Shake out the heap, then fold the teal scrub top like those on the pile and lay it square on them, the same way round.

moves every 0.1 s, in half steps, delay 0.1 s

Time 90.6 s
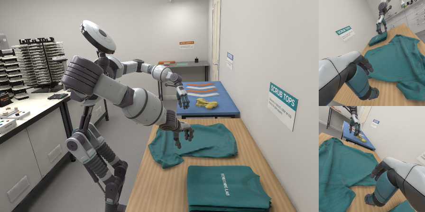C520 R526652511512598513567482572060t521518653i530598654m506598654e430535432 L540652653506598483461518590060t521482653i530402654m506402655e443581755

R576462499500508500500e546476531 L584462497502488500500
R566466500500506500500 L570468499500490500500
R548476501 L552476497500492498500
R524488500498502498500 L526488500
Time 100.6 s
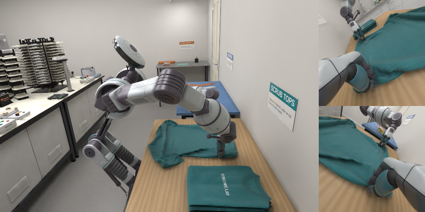C520 R580685522500600500519500598002t522544655i530564655m506567655e507557454 L591686621500600500502500600000t521457654i530437655m506437655e514648721

Rt501515496i500490497m500496498 Lt503475491i499518493m501508496
Rt502529490i499481493m501492496 Lt504462483i498526488m501513493
Rt504541482i498474488m501489493 Lt504461483i497526487m501514493
Rt504542481i497473487m501488493
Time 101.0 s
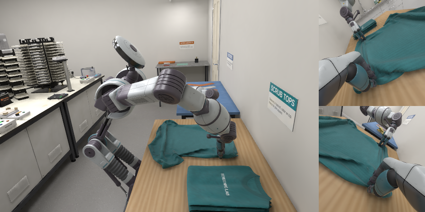C520 R580685522500600500519500598000t522545655i531563655m506564655e507557454 L591686621500600500502500600000t522456654i531439655m506441653e514648721

Lm502507496
Rm501491495 L502502498
R498500500 L502496500498500500500
R498490498502500500500 L500488500
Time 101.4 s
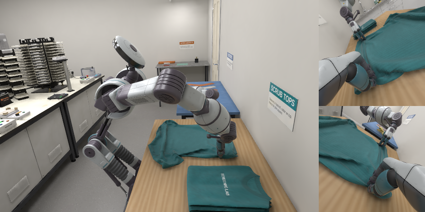C520 R580685522500600500519500598000t522546654i531564655m506561653e507557455 L591686621500600500502500600000t522455654i531437655m506443652e514648720

R498476498504500500500 L498474504496500500500m501508495
R496460498508500499500 L496458506494500500500
R494452498508500499500 L495450508492500499500
R494450496508502499500 L495448508492500499500m502508496
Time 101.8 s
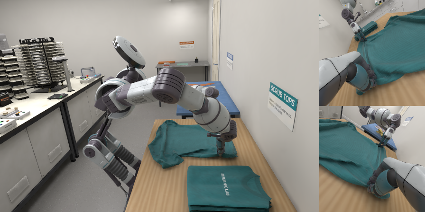C520 R580681521500600503519497598000t522546654i531564655m506561653e504555453 L591682621500600498502502600000t522454654i531437655m505443652e513646722

R494448498508502499500 L495448508492500501500
R492446497508502499500 L495446510492498501500
R490442497506502498500 L493442514492496501500
R486438497506504498500 L489440519494496500500e488474525
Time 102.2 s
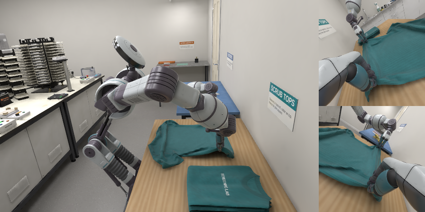C520 R579671521502600508520491598000t522546654i531564655m506561653e497552449 L590671622500600492501508600000t522454654i531437655m507443653e512644724

R484436499506506498500 L486436523494494500500e486470529
R484434499506506500500 L484436523494494500500e484472527
R484434499506506500500e455478481 L485434521494494502500e484476525
R486434497506506498500 L489434521494494502500e486474523
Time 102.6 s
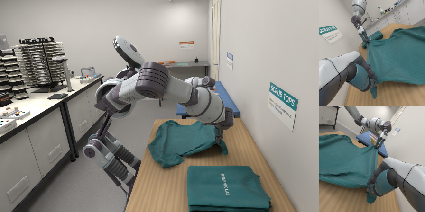C520 R576658521504599512523487596000t522546654i531564655m506561653e489546445 L587658626501599487498513599000t523454654i531437655m507442653e509639730

R486444497506506498500 L489444519494494502500
R488456497504504500500 L491454515496496500500
R492472497502504500500 L493472512498498500500
R498488500
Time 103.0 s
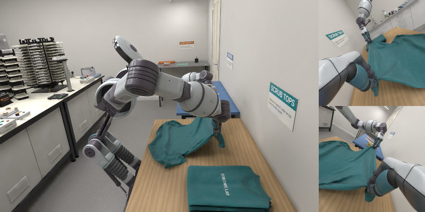C520 R573646521505599516527483595000t522546654i531564655m506561653e480543442 L585646630501599483494517598000t523454654i531437655m507442653e507634734

hold
hold
R502500498
hold
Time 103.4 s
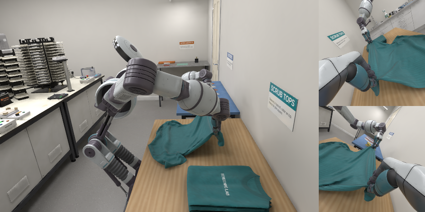C520 R573645521505599516528483595000t522546654i531564655m506561653e479542442 L585645630501599483493517598000t523454654i531437655m507442653e506633734

hold
hold
hold
hold
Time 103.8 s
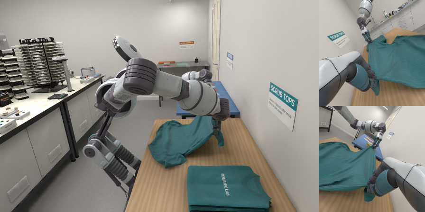C520 R573644521505599516528483595000t522546654i531564655m506561653e479542442 L585645630501599483493517598000t523454654i531437655m507442653e507633734

hold
L500500500
hold
R502500498 L502500500
R510504499 L510504499
R522508497 L522508497
R536514498 L536514494
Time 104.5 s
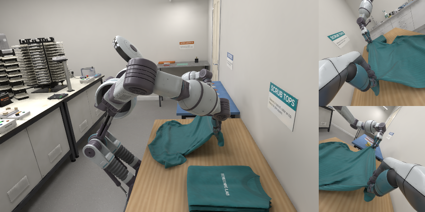C520 R573644521505599516528483595000t522546654i531564655m506561653e479542442 L585645630501599483493517598000t523454654i531437655m507442653e507634734

R546518497 L547516493
R546520497 L545520493
R540524495500500500500 L538522494
R526532496 L524530498
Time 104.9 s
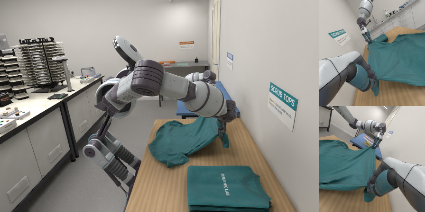C520 R581647520505599516528483595000t522546654i531564655m506561653e486545445 L593648629501599483493517598000t523454654i531437655m507442653e512636729

R512538499 L512536499
R502542500 L502542500
R496542500 L496542502
R484544501 L484542503
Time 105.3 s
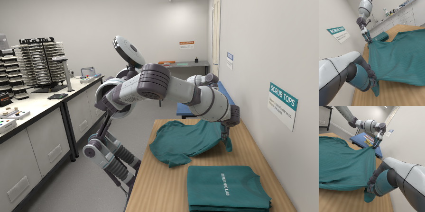C520 R584654520505599517527483595000t522546654i531564655m506561653e491549445 L597655628501599483494517598000t523454654i531437655m507442653e513639727

R472544502 L472542504e468506524
R464542504 L462540506
R462540504 L462540506
R462542504 L462542506
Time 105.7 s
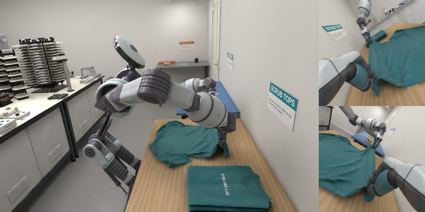C520 R580663520505599516527483595000t522546654i531564655m506561653e491553443 L592664629501599483493517598000t523454654i531437655m507442653e507641730

R464544504 L464544506
R464542504 L464542504
R464540504 L464540506
R462536504 L462536506
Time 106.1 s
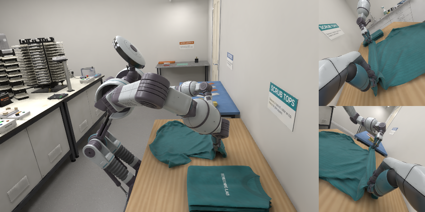C520 R573672521505599516528483595000t522546654i531564655m506561653e489557441 L585672630501599483493517598000t523454654i531437655m507442653e500643734

R462534504 L462536506
R462534504e485524483 L462534504
R464534504e487522485 L464534506
R470528502 L472528504
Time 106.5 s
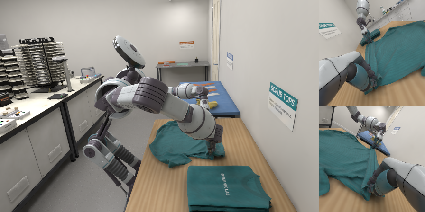C520 R565679522505599516527483595000t522546654i531564655m506561653e486561438 L577680631501599483493517598000t523454654i531437655m507442653e494643738

R480518503 L480520505
R490510501 L490510503
hold
L500502500
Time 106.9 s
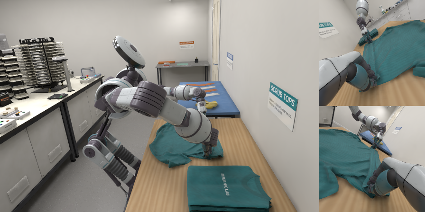C520 R560683523505599516528483595000t522546654i531564655m506561653e485563436 L572684631502599483493517598000t523454654i531437655m507442653e490643740

hold
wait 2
Rt504538483i497474488m500493496 Lt503464484i497525488m500508495
Rt502524490i498489495m500502499 Lt501478491i498512494m499498498
Rt500501497i499508499m500515501 Lt500500498i499492499m499482502
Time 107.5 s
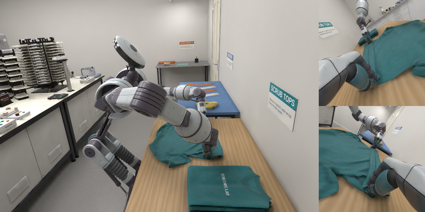C520 R560683523505599516528483595000t522546654i531564655m506561653e485563436 L572684631501599483493517598000t522454654i531437655m506443653e490643740

Rt500487499i499518500 Lt499513500i499482501m500476503
Rt501483500i500519500m500519502 Lt500516500i499479500m501479501
Rt500483501i500517499m500514501 Lt500515501i500484500m501483500
Ri500506499m500508500 Lt500506500i500494499m501493500
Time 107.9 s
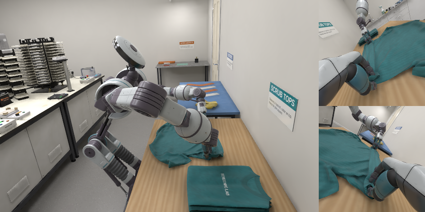C520 R560684522505599516528483595023t522536653i530581655m506579654e485563436 L572684631501599483493517598026t521465653i530419655m506419654e490643740

Rt500494500i500500499m500502500 Lt500501500i500500499m500499500
Rm500499500 Lm500503500
Rt500502500i500501500m500501500 Li500501500
Rt500510499i500498499m500499499
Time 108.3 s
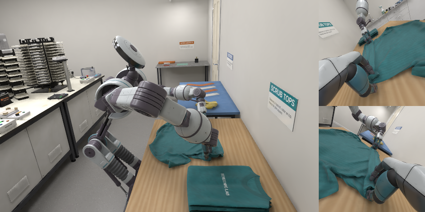C520 R560684522505599516528483595033t522531653i530584654m506584654e485563436 L572684631501599483493517598032t522468653i530416654m506416654e490643740

Rt501518497i500493499m500497499
Rt502524494i500487497m500493498
Rt502517495i500490498m500495499
Rt501508498i500495499m500496500
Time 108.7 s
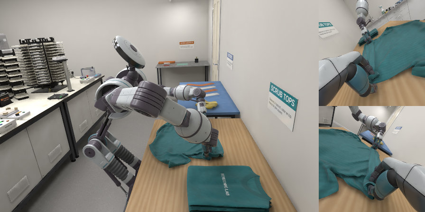C520 R560684522505599516528483595007t523551649i530575652m506580653e485563436 L572684631501599483493517598031t522468653i530416654m506416654e490643740

R500496500t500499501i499500500m500499500 L500496500t500504500i500496500m500496500
R500488498500498500500t499489503i500506501m500504501 L502488502t500507500i500493500m500493500
R502476494498496500500t498478504i500513502m500510501 L504474504502502500500i500494500
R505462492496496502500t498475504i501515502m500512501 L506462506504504500500
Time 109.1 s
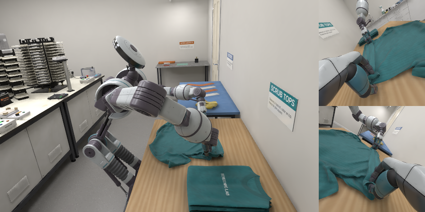C520 R560682522505599516527483595010t523548650i529577653m506580653e485562436 L572682632501599483493517598040t521472653i530412654m506412654e490643740

R510456493494496502500m500508501 L510458507504506500500
R518458493494496502500 L518460507506506500500
R533468492492494501500 L528470504508506501500e537490482
R551480493490494503500 L540480501512508501500
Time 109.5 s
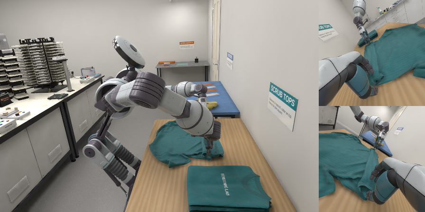C520 R563674520504599513524487596043t521527653i530590654m506590654e485555439 L575674633501599487497513599044t521474653i530410654m506410654e494641739

R565490494488494505500 L550488499514510501500
R568494496486492505500 L554492497514510501500
R562494496486492503500 L550492497514510499500
R548494497490496501500e538494533 L536492498512508499500
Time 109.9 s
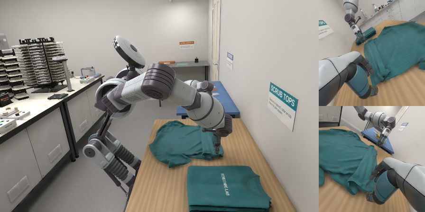C520 R575672519500600504519496598044t521526653i530590654m506590654e495549448 L585672633499600496504505600044t521474653i530410654m506409654e504641732

R532494496494498500500e519506513 L522494499
Re506506502
hold
hold
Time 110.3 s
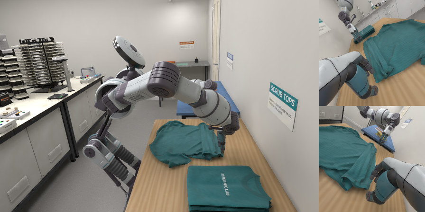C520 R581671518500600500518500598044t521526653i530590654m506590654e501549453 L589671633500600500507500600044t521474653i530410654m506409654e510641728

hold
hold
hold
R500510500 L498510496
R498522502 L496522494
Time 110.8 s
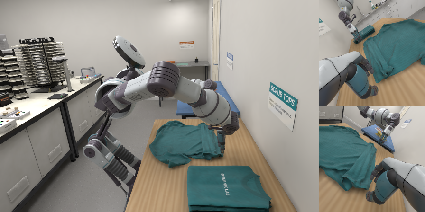C520 R581671518500600500518500598044t521526653i530590654m506590654e500549453 L589671633500600500507500600044t521474653i530410654m506409654e510640728

R496538502 L493536490
R498544502 L491544487
R498542502 L493544490
R500534502 L496536494
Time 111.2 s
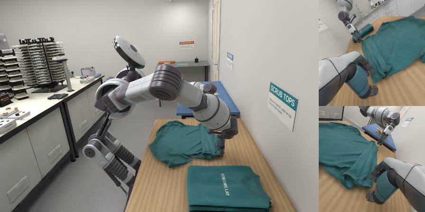C520 R580678519500600500518500598044t521526653i530590654m506590654e502552453 L587678631500600500507500600044t521474653i530410654m506409654e509643727

R500530502 L498530498
R498530502 L500528498
R498526500e506520496 L500524498
R500520500e504516496 L500518498
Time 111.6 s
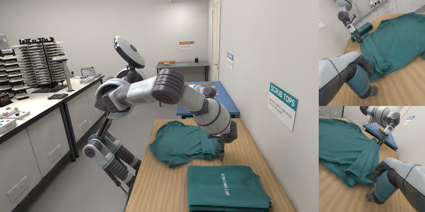C520 R580684519500600500518500598044t521526653i530590654m506590654e505556453 L587684631500600500507500600044t521474653i530410654m506409654e508646727

Re502508498 L500510500
hold
Ri499501501m499502501
hold
hold
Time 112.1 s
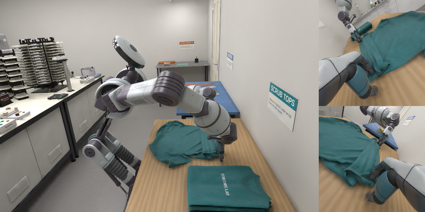C520 R580685519501600501518499598043t521526653i530590654m506589654e505558452 L587686631500600500507500600044t521474653i530410654m506410654e507646727

Rm500502501
Rt501502500i500498500m500500501 Lt500498500i500501500m500501500
Rt501505500i500494500m500496501 L502502498t500495500i500505500m500504500
R500508500m500496500
R500508500t500505500i500494500m500495500 L500502496t500496500i500505500m500504500
Rt500504500i500494500m500495500 Lt500497500i500505500m500504500
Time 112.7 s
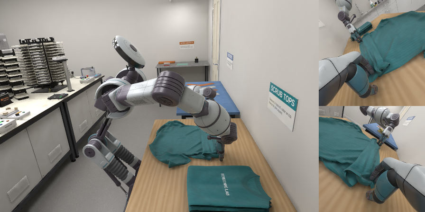C520 R580685519501600501518499598036t522530653i529586655m506587654e505559452 L587686630500600500507500600038t522471653i530413655m506412654e508647726

R500508498t500504500i500494499 L500502496t500497500i500505500m500504500
R500508498t500504500i500493499m500496500 Lt500497500i500505500m500504500
R500508500t500504500i500494500m500496500 L500502496t500497500i500505500m500504500
Rt500504500m500496500 Lt500497500i500505500m500504500
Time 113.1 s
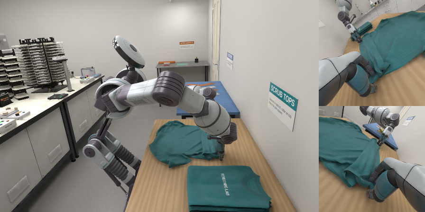C520 R580685520501600501518499598026t522534653i529580654m506581654e505559452 L587686630500600500507500600030t522467653i530418655m506417654e508647726

R500506500t500504500i500496500m500496501 Lt500497500i500505500m500504500
Rt500504500i500494500m500496501 L502502498t500497500i500506500m500504500
Rt499504500i500494500m500496500 Lt499496500i500506499m500504500
R500508498t499504500i500494500m500495500 L500502496i500506499m500504500
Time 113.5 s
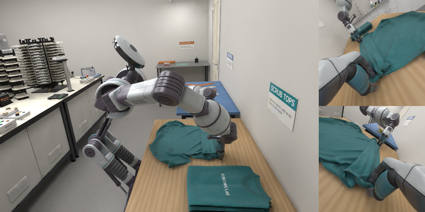C520 R580685520501600501518499598017t522539653i529575655m506576654e505558453 L587686629500600500507500600021t522464653i530423655m506422654e508647726

R500508500t500504500i500493499m500495500 Lt500496500i500506500m500504500
Rt500505500i500493499m500496500 L500502496t500496500m500504500
Rt500505500i500494500m500495500 Lt500496500i500504500m500504500
Rt500505500i500495500m500496500 Lt500496500i500506499m500504500
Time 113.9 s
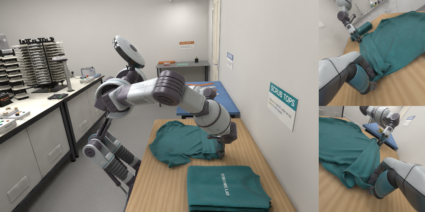C520 R580685521500600501518499598006t521543653i529568655m506571654e506558453 L587686629500600500507500600012t521460653i530430655m506427654e508647726

R500508500t500505500i500494500m500496501 L502502498t500496500i500506499m500504500
Rt500506500i500494499m500495500 L500502496t500496500i500506500m500504500
Ri500498499m500495500 Lt500495500i500505500m500504500
R498508498t500505499i500495499m500499500 Lt500495500i500505499m500504500
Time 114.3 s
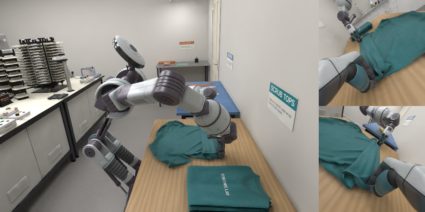C520 R581685521501600501518499598000t521545655i530564655m506566655e506558453 L587686628500600500507500600003t521456653i530435655m506432654e508647725

Rt501519493i500487495m501495497 Lt500494500m500504500
Rt503532487i499478491m501491495 Lt500493499m500504500
Rt505540481i498472487m501488493 L502502500t500497499i500502499m500505500
Lt502484495i499510496m500504498
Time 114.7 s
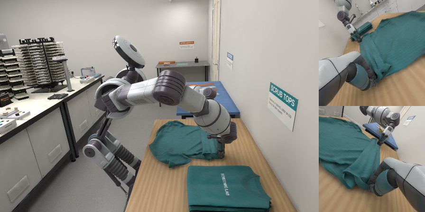C520 R581685521501600501518499598000t521547654i530564655m506564654e506558453 L587686628500600500507500600000t521454654i530437655m506436655e508647725

Rm501490495 Lt503471489i499519492m500508495
Lt505461482i498526488m501510493
R500504498 L502500500
R500498498500502500500 L502492500
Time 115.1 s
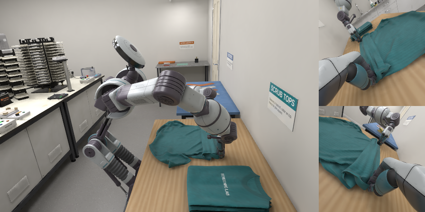C520 R581685521500600501518499598000t521548654i530564655m507560652e506558453 L587686628500600500507500600000t521450653i531439654m506437654e508647725

R502488498502504500500 L506482500496498500500
R504474498504506498500 L508470501494494500500e501488508
R506462498506506498500 L510462501492492501500e501486508
R506458498508508499500 L510458501492492501500
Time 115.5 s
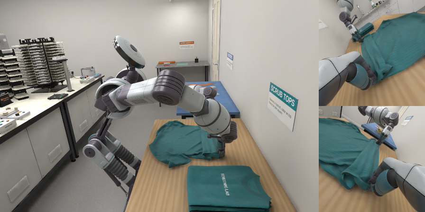C520 R581683520501600502520498598000t521548654i530564655m507560652e504557452 L588683628500600498505502600000t521449653i531439654m507437654e509646726

R510460497508508499500 L516458501492492499500
R522466493508508499500 L530466500494492500500
R537466492506508498500 L546468499494490500500
R545470491506508498500 L554470497492490499500
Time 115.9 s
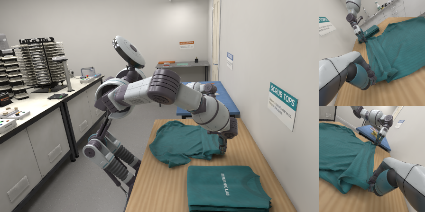C520 R583675520502600507525493596000t521548654i530564655m507560652e500555450 L591675628500600493499507600000t521449653i531439654m507437654e509644726

R547472491506508498500 L556470498492490499500
R547472491508508499500e502514496 L556470500494490500500
R547468491506508496500e502514496 L554470497494490500500
R545470491506508496500e504512498 L554470499494490498500
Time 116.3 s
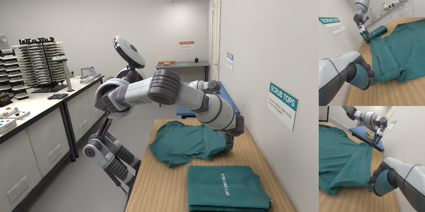C520 R593669519504599512530488595000t521548654i530564655m507560652e501556450 L602669628500599488492512599000t521449653i531439654m507437654e515644722

R543472493506506496500 L552472497494490498500
R534478494506506498500 L544476501494492498500
R524484496 L530484500496494500500
L514494499
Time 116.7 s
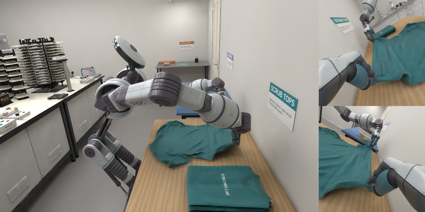C520 R601663517506599516535483592000t521548654i530564655m507560652e502558450 L613663627502599484486517598000t521449653i531439654m507437654e520643718

R502496500500502498500
R500500500
L498500502500500498500
hold
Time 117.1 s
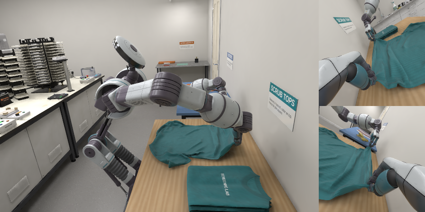C520 R603662517507598516536483592000t521548654i530564655m507559652e502558450 L615662627502598483485517597000t521449653i531439654m507437654e521643717

L500500500
hold
hold
hold
hold
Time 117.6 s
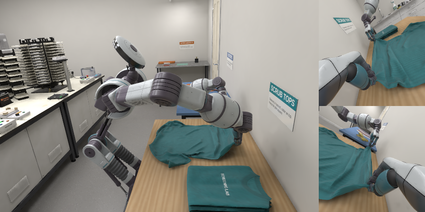C520 R603662517507598516536483592000t521548654i530564655m507559652e502558450 L615662627503598483485517597000t521449653i531439654m507437654e520643717

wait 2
Le500490506
Le501470518
Le502452526
L500500500e502444528
Le502444526
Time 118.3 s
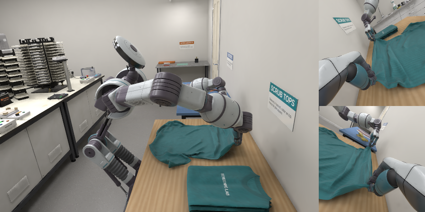C520 R603662517507598516536483592000t521548654i530564655m507559652e502558450 L615662627503599483485517597000t521449653i531439654m507437654e521637720

Le503446522
Le503448520
Le503446518
L498500500e505448514
